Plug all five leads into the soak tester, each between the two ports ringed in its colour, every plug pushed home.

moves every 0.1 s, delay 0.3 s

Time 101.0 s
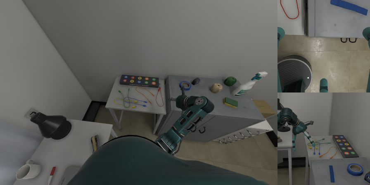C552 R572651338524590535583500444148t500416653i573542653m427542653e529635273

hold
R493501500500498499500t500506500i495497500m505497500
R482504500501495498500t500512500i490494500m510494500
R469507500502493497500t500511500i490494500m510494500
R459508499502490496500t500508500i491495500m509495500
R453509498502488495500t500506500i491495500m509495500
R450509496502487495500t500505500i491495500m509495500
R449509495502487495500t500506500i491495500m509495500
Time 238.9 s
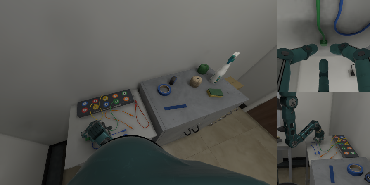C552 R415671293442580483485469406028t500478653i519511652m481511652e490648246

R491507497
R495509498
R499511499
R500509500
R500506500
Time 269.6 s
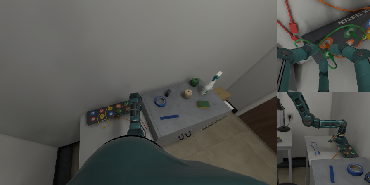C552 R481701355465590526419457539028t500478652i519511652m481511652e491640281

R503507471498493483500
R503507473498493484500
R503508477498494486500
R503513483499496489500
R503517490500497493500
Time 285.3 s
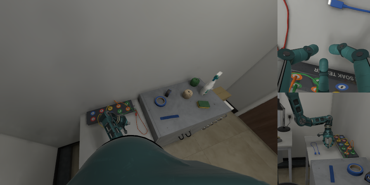C552 R466708321512599512401512497024t500480653i517510652m483510653e481646259

R507510477497490491500
R506507482498492493500
R504504490
R501501497499499499500
hold
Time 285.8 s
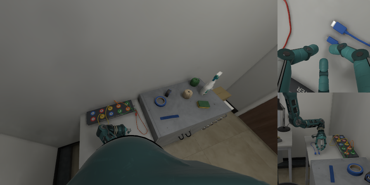C552 R470714306529595510408530474024t500480653i517510652m483510653e484648252

hold
R506508502499500501500
R510515504499499501500
R508515503
R503512501
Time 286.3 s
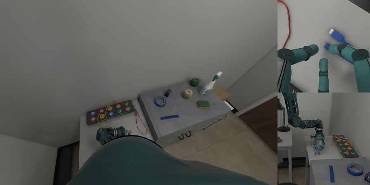C552 R471715305530595509410532472024t500480653i517510652m483510653e485648251

R500509500
R500508500
R499506500
R500504500
R500502500
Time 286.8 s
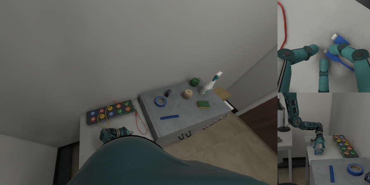C552 R474722305530595509410531471024t500480653i517510652m483510653e484647252

hold
hold
Rt500505500i497498501m504498501
hold
Rt500505500i496498500m504498500
R501502500t500501499i498499499
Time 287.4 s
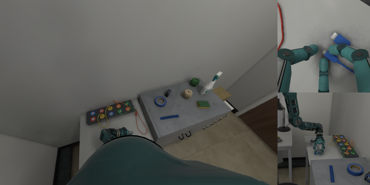C552 R473723306530595509410531471021t500481653i516509652m484509652e484647253

Rt500503498i495497497m505497497
Rt500506496i490494494m510494494
Rt500509495i487492492m513492492
Rt500507497
Rt500503499
hold
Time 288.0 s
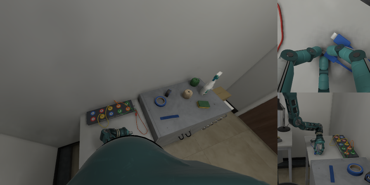C552 R474723306530595509410531471009t500489649i513507651m488507652e484647253

hold
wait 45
R500499500
hold
R500497500
R500495500
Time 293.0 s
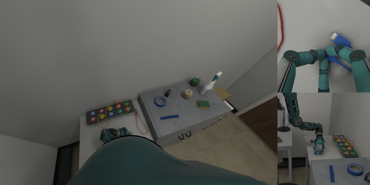C552 R474723305530595509410531471006t500494648i512507651m488507651e484647253

R500494500
R500494500
R500496500
R500498500
hold
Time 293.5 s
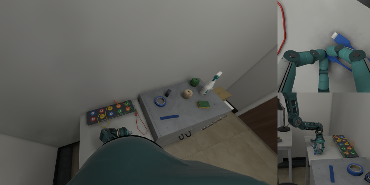C552 R474721305530595509410531471006t500494648i512507651m488507651e485648252

hold
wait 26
R499500502500496500500
R497500505500491500500
R497500508501487500500
R496500511501484501500
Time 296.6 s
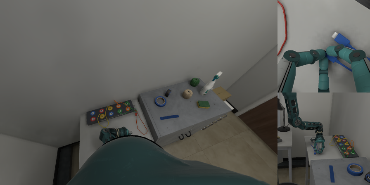C552 R473720306530595510410531469006t500494648i512507651m488507651e485648252

R497500514500482501500
R498500516500481500500
R499500519501481500500
R500500521501481500500
R502500523500481500500
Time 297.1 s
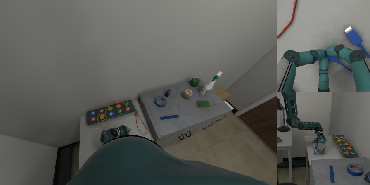C552 R472720314524595519425531441006t500494648i512507651m488507651e488648249

R505500526500481500500
R510501531501483500500
R514503534501486500500
R514505531501492500500
R512506525
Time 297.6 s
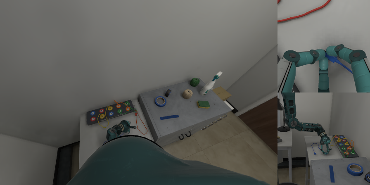C552 R474720326517595526447531421006t500494648i512507651m488507651e491648247

R507504513
R502501504
hold
hold
hold
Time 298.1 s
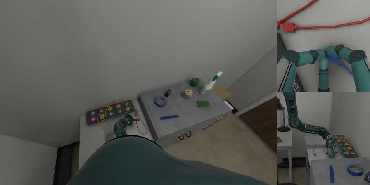C552 R479723337516595527452531418006t500494648i512507651m488507651e489648252

hold
hold
hold
hold
hold
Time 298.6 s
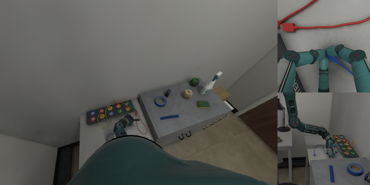C552 R479723337516595528452532418006t500494648i512507651m488507651e489648252

hold
hold
hold
hold
hold
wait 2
